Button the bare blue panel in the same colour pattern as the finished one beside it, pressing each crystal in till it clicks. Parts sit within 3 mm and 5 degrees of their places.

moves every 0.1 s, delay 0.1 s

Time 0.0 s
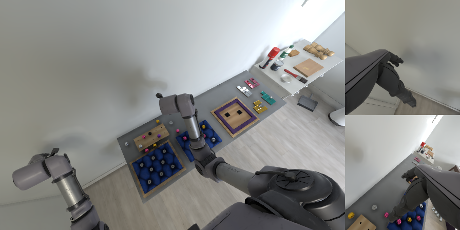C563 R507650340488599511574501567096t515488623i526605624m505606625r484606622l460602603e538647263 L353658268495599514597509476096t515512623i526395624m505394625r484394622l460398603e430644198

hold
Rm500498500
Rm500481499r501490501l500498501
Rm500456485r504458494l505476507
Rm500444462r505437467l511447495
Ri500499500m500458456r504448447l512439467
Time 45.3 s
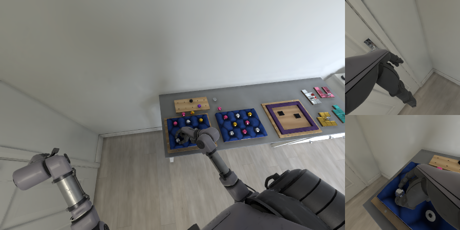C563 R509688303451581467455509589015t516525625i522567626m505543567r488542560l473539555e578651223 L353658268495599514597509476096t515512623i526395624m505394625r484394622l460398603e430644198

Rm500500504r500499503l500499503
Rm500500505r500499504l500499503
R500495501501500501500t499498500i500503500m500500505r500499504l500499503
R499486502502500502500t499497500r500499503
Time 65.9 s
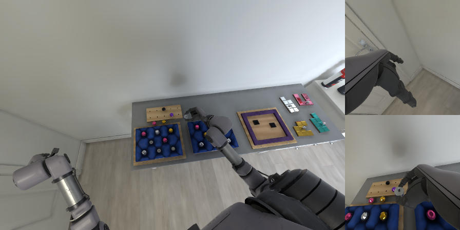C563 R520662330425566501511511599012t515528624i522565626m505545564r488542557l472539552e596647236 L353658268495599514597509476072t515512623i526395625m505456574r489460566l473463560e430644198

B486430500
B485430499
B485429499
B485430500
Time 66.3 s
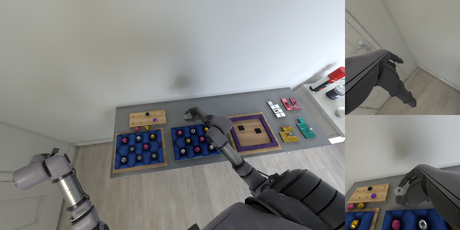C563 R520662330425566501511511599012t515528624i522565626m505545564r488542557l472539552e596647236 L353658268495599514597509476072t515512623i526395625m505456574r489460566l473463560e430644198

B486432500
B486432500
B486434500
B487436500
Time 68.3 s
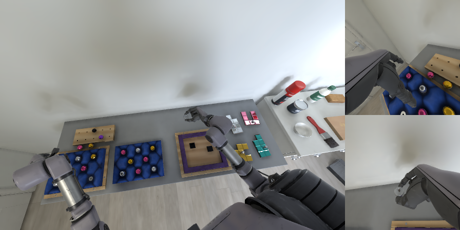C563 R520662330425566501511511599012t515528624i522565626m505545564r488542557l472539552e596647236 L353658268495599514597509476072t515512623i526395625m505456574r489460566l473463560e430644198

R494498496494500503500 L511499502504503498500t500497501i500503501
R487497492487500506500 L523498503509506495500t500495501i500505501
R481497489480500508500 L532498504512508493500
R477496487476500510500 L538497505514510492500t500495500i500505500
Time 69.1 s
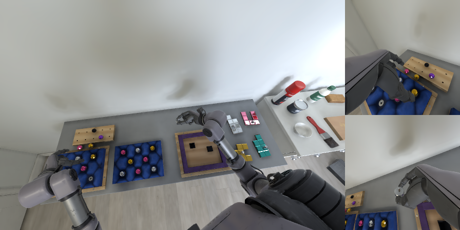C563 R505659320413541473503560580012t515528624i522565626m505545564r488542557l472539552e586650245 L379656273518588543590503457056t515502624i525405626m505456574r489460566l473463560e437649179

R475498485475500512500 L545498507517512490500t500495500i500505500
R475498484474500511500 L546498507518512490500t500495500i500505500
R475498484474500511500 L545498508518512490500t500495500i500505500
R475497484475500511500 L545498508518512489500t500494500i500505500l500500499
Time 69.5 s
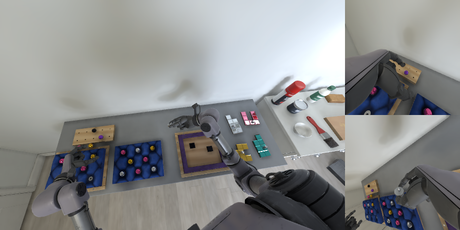C563 R496657314408516464493583555012t515528624i522565626m505545564r488542557l472539552e582651247 L397655277536574557583503444047t515496624i524411626m505456574r489460566l473463560e443650171

R475498484475500511500 L545498508518512489500t501477498i499521498m500500498r500499498l500500498
R475498483475500511500 L545498508517512490500t500498500i500502500m500500501r500499500l500500499
R474498483474501511500 L545498509517513490500t499499500i500501500m500500501r500500501l500500501
R475498483475501511500 L544499509517512490500t499504501i500497501l500500501
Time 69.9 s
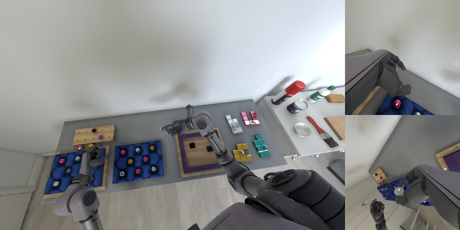C563 R483654306408482465475596515012t515528624i522565626m505545564r488542557l472539552e573653245 L421653281559548565571509430029t516483624i523422625m505456574r489459565l473463559e454652165

R474498482475500511500 L543499509517512490500t500494500i499510499m500500499r500501500
R475497482475500511500 L544499509516512490500t501480497i498523496m500500497r500500497l500500498
R476497483477500511500 L540499509515510491500t500499500i500501500m500501500r500500499l500499500
R478498484479500509500 L535499508514509492500t499502500i500496501m500500501r500500501l500500501
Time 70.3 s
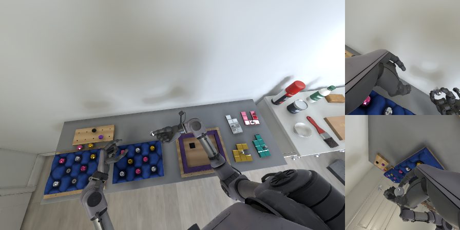C563 R473652299412458476461591483012t515528624i522565626m505545564r488542557l472539552e566654241 L438651285573525563561516422021t515479624i523431625m505456573r489460565l473463559e461653166

R483499487483500507500 L527499506511508494500t500506501i501492502l500500501
R486499491487500506500 L519499505508506496500
R492499495493500503500 L511500503504503498500t500499500
R497499497497500501500 L506500501502502499500
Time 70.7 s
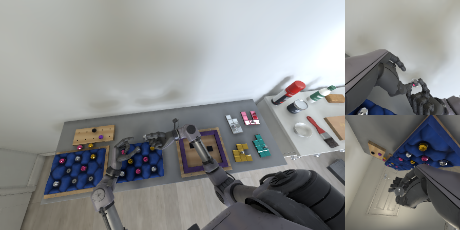C563 R465651294419443490451577460012t515528624i522565626m505545564r488542557l472539552e559654236 L451650287582508557554524420023t515480624i523427626m505456574r489460566l473462560e466653170

R499500499 L503500500
hold
R500500500500500500500
R500500500
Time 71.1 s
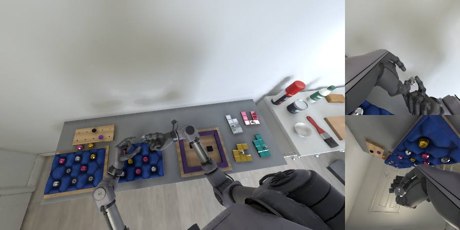C563 R464651293419442492450576458012t515528624i522565626m505545564r488542557l472539552e558654235 L452650287583506556553526419023t515480624i523427626m505456574r489460566l473462560e467654171

hold
hold
L506500505
L512501509501500499500
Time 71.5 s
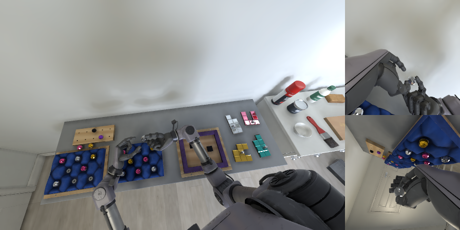C563 R464651293419442492450576458012t515528624i522565626m505545564r488542557l472539552e558654235 L453650288583506556553525419023t515480624i523427626m505456574r489460566l473462560e468654172

Rt502506499i499492498 L515501511501499499500
L514501510t500499500i500502500
L511500508t500496500i499505500
L508500506t500492500i499506500
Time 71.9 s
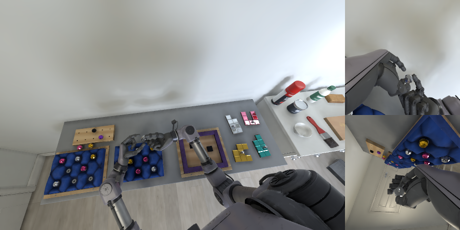C563 R464651293419442492450576458012t515527624i522564626m505545564r488542557l472539552e558654235 L458650292582505557554526420022t515480624i523428626m505456574r489460566l473462560e475654176

L505500503t500491500i499505500
L502500501t500497500i499505500
Lt500501500i500501500
Lt501498499i500506498m500500499r500500499l500500499
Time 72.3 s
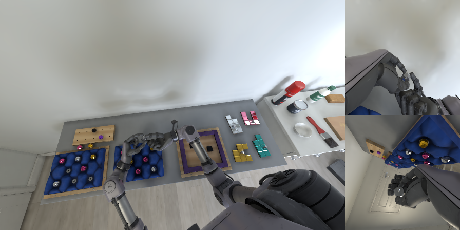C563 R464651293419442492450576458013t516527624i522564626m505545564r488542557l472539552e558654235 L460650293582505557554526420013t515473624i522434626m505456574r489460566l473462560e478653178

Lt501494499i500507498m500500497r500500497l500500497
Lt501495499i500505498
Rt501506499i500495498 Li500504499m500500497r500500497
Rt500502500i500498500 Lm500500497r500500497l500500498
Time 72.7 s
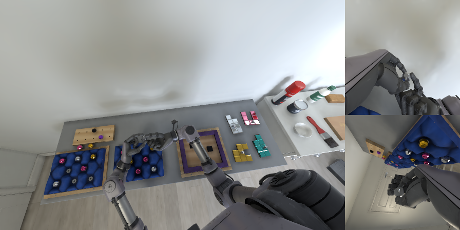C563 R464651293419442492450576458013t516527624i522564626m505545564r488542557l472539552e558654235 L460650293582505557554526420012t515473624i522435625m505456572r489460564l473462557e478653178

Rt500499500i500501500 Lm500500497
Lt500496499m500500497r500499498l500499498
Rt500499500i500501500
Rt500499500i500501500
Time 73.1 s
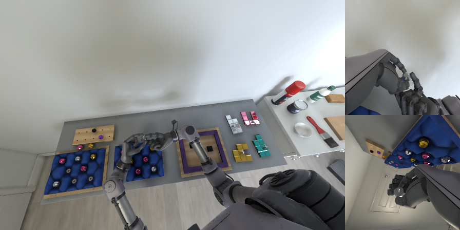C563 R464651293419442492450576458015t515525625i522566626m505545564r488542557l472539552e558654235 L460650293582505557554526420012t515473624i522435625m505456568r489460561l473462555e478653178

Rt500497500i500503500
hold
Rt500498500i500503500m500500502r500499502l500499501 Li499505499m500500499r500499499l500500499
Rm500499505r500499505l500499504 Lt501495499
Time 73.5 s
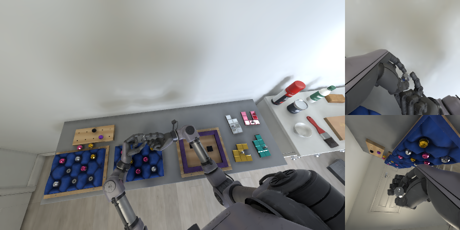C563 R464651293419442492450576458019t515523625i522568626m505545564r488542557l472539552e558654235 L460650293582505557554526420012t514473624i522435625m505456567r489459560l473461554e478653178

R502501500m500499507r500499506l500499505 L498500499
R509506501t500498500i500503500m500500506r500499505l500499505 L489500493r500500499
R518513502m500500505r500499504 L477501486498499501500i499506499l500499500
R524516504504500498500t500498500l500500502 L465505479493495503500m500500499
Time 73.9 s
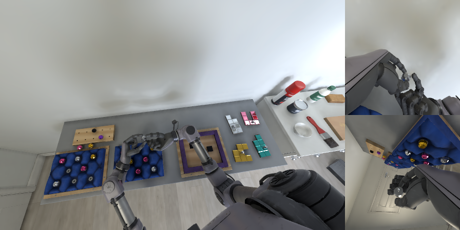C563 R467652294419442492450576458020t515522625i523571626m505544572r489540564l473538558e563654236 L457651291582506557554525420012t514473624i522435625m505456566r488458559l473461554e472654174

R527514508509500496500 L459509477488492505500t502494499l500499499
R527508513517500493500l500500501 L455511476486492506500r500500499
R524503518523500490500 L454511477486491506500t502493499
R521500519525499489500 L454511477486491506500t501493499i500506498m500499499r500499499
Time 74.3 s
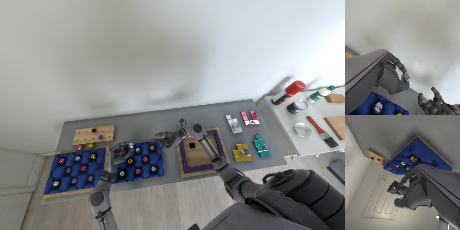C563 R477658297416449484455584470022t515521625i523572626m505543574r489540566l473538559e572653240 L441655283576520562559517421012t515473624i522435626m505456566r488458559l472460553e460652163

R522500519526499488500 L453512476485491506500
R522500518526500489500 L454512477486491506500
R522500517526500489500 L455511477486491506500
R522500517526500488500 L454512477485490506500
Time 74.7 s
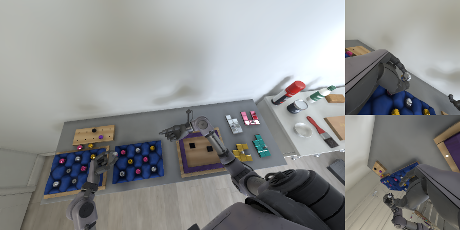C563 R486659304409474467471596505022t515521625i523572626m505543574r489540566l473538559e581652247 L420660272565540565568506427012t515473624i522435626m505455565r488458558l472460553e445646151

R521499517526500489500 L454512477486490506500
R521499517526500489500 L454512478486491506500
R522500516526500488500 L453513477485491507500
R521500515525500489500 L454512478485491507500
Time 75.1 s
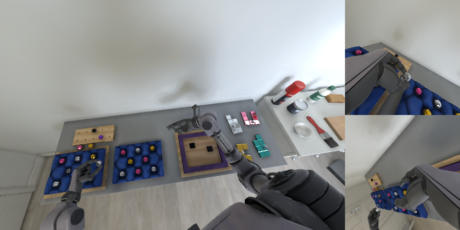C563 R496660312408505462488589543022t515521625i523572626m505543574r489540566l473538559e587650249 L400666262552559562577498437012t515473624i522435626m505455565r488458558l472460553e432638144

R521500516526500489500 L454513477485490506500
R521500516526500488500 L456514478486491506500
R521501515526500488500 L460515481487492506500
R521501515527500489500 L474518488491495504500
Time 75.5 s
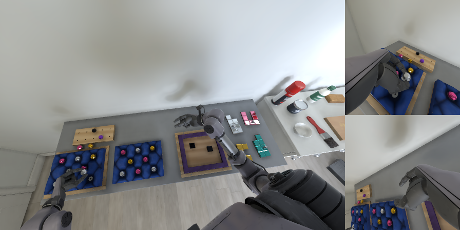C563 R506661319411535470501567574022t515521625i523572626m505543574r489540566l473538559e591649246 L380672252539575553585493448012t515473624i522435626m505455565r488458558l472460553e423631142

R520501514526500489500 L490520495
R519501512524500490500 L498515499499499501500
R517501511522500491500 L499508499
R514502509518500492500 L499503499
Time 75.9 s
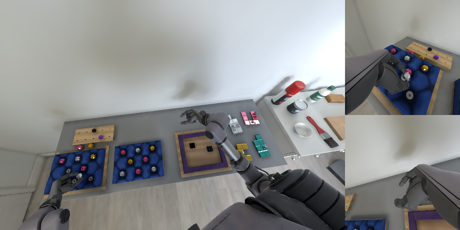C563 R516662327421560490509529595022t515521625i523572626m505543574r489540566l473538559e594648239 L372679249534581549588492453012t515473624i522435626m505455565r488458558l472460553e424634145

R511502508514500493500
R506501504508500496500
hold
R500500500
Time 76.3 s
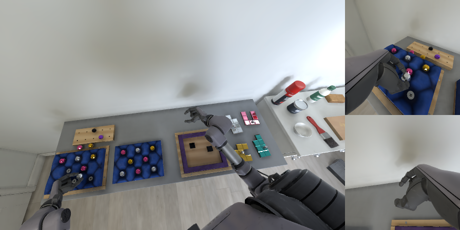C563 R520663330426567501510510599022t515521625i523572626m505543574r489540566l473538559e595648236 L372680249533581549588492453012t515473624i522435626m505455565r488458558l472460553e424634145

hold
hold
L509503497500499499500
L517506494
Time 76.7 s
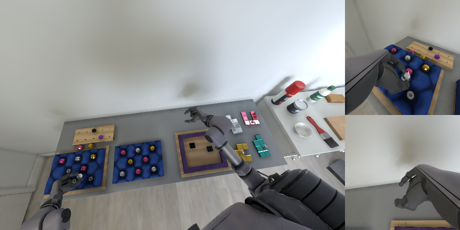C563 R520663330426567501510511599022t515521625i523572626m505543574r489540566l473538559e595648236 L373680248533581549588492453012t515473624i522435626m505455565r488458558l472460553e424634145

L521508493500500499500
L518509494
L510510497500500499500
L504510500
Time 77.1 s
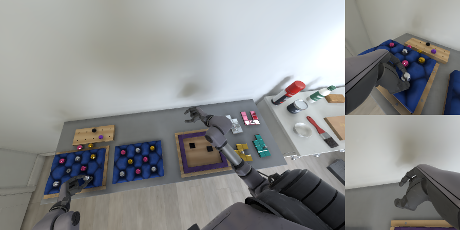C563 R520663330426567501510511599022t515521625i523572626m505543574r489540566l473538559e595648236 L381684246534580549588491453012t515473624i522435626m505455565r488458558l472460553e430635141

L500509501
L499507500
L500504499
hold
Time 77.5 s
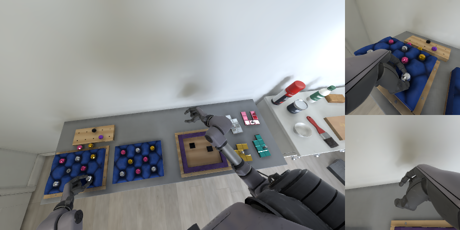C563 R520663330426567501510511599022t515521625i523572626m505543574r489540566l473538559e595648236 L381687246535580549588490453012t515473624i522435625m505455565r488458558l472460553e432637143

L500500500
hold
hold
hold
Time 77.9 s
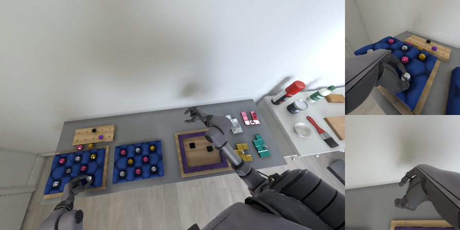C563 R520663330426567501510511599022t515521625i523572626m505543574r489540566l473538559e595648236 L381687246535580549588490453012t515473624i522435625m505455565r488458558l472460553e432637143

Lt501497499i500503499
Lt500501500i500501500
Li500499500
hold
Lt500501500i500499500
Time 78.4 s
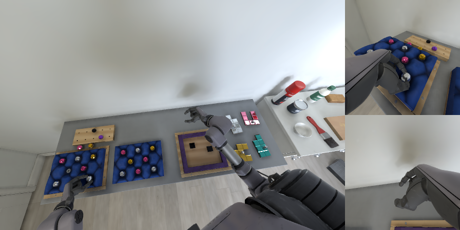C563 R520663330426567501510511599022t515521625i523572626m505543574r489540566l473538559e595648236 L381687246535580549588490453014t515474624i522434626m505455565r488458558l472460553e432637143

Li500499500
Lt500503500i500497500
Lm500500501r500501501l500500501
Li500497500m500501505r500502504l500501504
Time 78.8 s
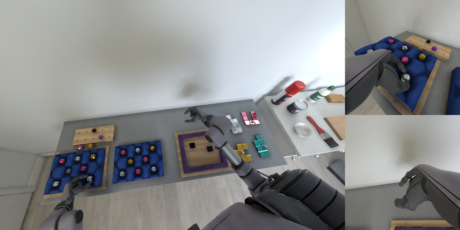C563 R520663330426567501510511599022t515521625i523572626m505543574r489540566l473538559e595648236 L381687246535580549588490453016t515475624i522433626m505455565r488458558l472460553e432637143

Lm500500506r500501505
L499496500500500501500t500502500i500497500m500500506r500501506l500501504
L499487501501500502500t500503500m500501505l500501503
L496484503502500504500r500501503l500501503
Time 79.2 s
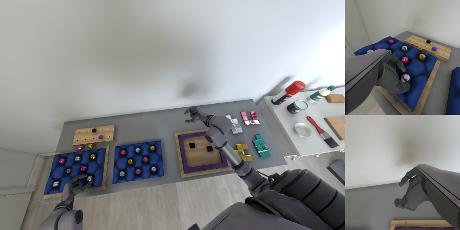C563 R520663330426567501510511599022t515521625i523572626m505543574r489540566l473538559e595648236 L381686246534580549588491453020t514478624i523429626m505456571r489459564l473462557e431636142

L490489507503500506500
L489495508503500506500m500500501r500500501
L492499506503500505500
L495503502503500504500
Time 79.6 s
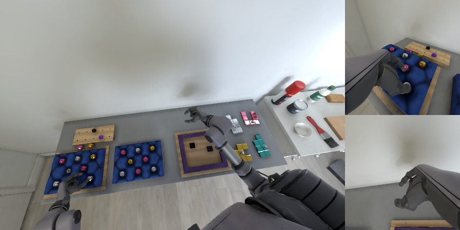C563 R520663330426567501510511599022t515521625i523572626m505543574r489540566l473538559e595648236 L377682249527581552588501453022t514480624i523428626m505457574r489460566l473462559e431637143

L498506501
L500508500
L500508500
L500509499t499500500
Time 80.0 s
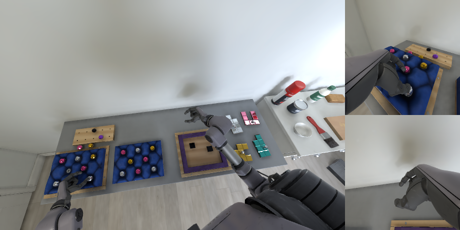C563 R520663330426567501510511599022t515521625i523572626m505543574r489540566l473538559e595648236 L376683249525580554588504453022t516480624i523428626m505457574r489460566l473462559e432638144

hold
Lt496500500
Lt494500501
hold
L501498501499499501500t493500501
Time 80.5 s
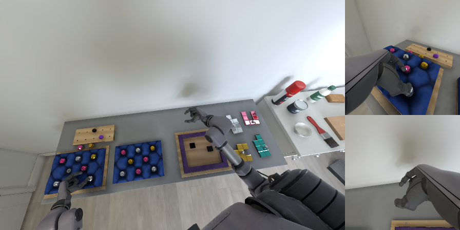C563 R520663330426567501510511599022t515521625i523572626m505543574r489540566l473538559e595648236 L375684249526580554588503453022t519480624i523428626m505457574r489460566l473462559e432638145

L501486504498498501500t493500500
L500473511496495501500t494501500
L496464520492491501500t501500500
L495469525490488501500t503500500
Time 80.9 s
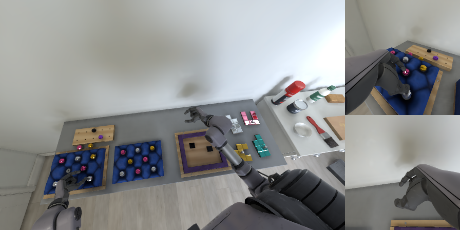C563 R520663330426567500510511599022t515521625i523572626m505543574r489540566l473538559e595648236 L375678251523582552590502456022t512480625i523428626m505457574r489460566l473462560e431638146

L496479526488486501500
L497490523488486501500
L497495523488486501500
L496497523487486501500
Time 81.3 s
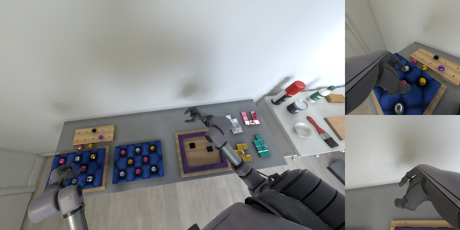C563 R520663330426567501511511599022t515521625i523572626m505543574r489540566l473538559e594648236 L373669261513590542597498475022t514479625i523428626m505457574r489460566l473462560e437648170

L496499523487487500500
L496501523487486500500
L496503524487486501500
L496507526487486501500
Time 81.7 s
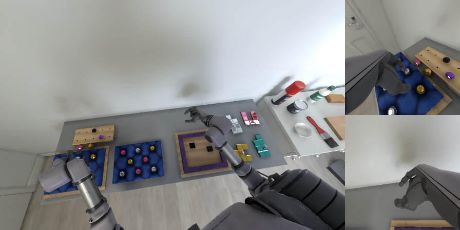C563 R520663330426567501511511599022t515521625i523572626m505543574r489540566l473538559e595648236 L371668270506596526600495496022t515479625i523428626m505457574r489460566l473462560e443649198

L496511527488486501500
L495519529489487501500
L494531529490489501500
L494535526492492501500
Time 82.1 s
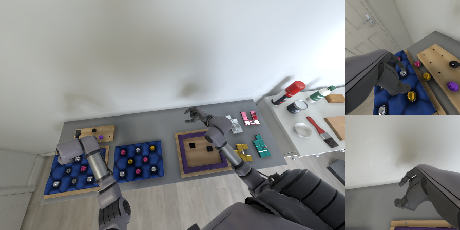C563 R520663330426567501511511599022t515521625i523572626m505543574r489540566l473538559e595648236 L369674281501600509598497518022t515479625i523428626m505457574r489460566l473462560e445642220

L496529519495495501500
L497519511498497500500
L499511505499498500500
hold
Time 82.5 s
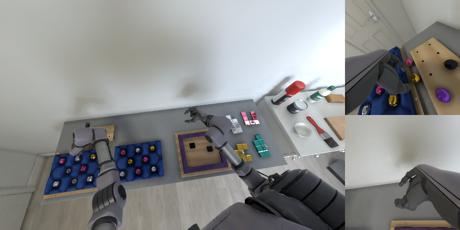C563 R520663330426567501511511599022t515521625i523572626m505543574r489540566l473538559e595648236 L367686290500600500596500527022t515479625i523428626m505457574r489460566l473462560e441633232

L500502500
hold
hold
hold
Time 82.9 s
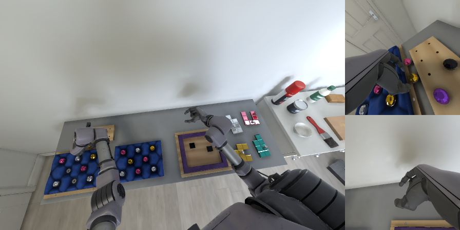C563 R520663330426567501510511599022t515521625i523572626m505543574r489540566l473538559e595648236 L366687290500600500596500528022t515479625i523428626m505457574r489460566l473462560e441632233

hold
L499503505
L499506509
L499509508
L500511504t501497500i500502500
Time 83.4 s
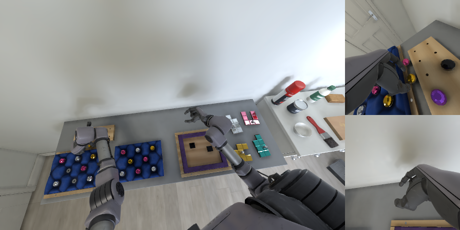C563 R520663330426567501510511599022t515521625i523572626m505543574r489540566l473538559e595648236 L366688292500600500596500528022t515479625i523428626m505457574r489460566l473462560e440630235

L500510500t500493500i499505500
L500509500
L500505500t500494500i499505500
L500502501t500495500i499505500
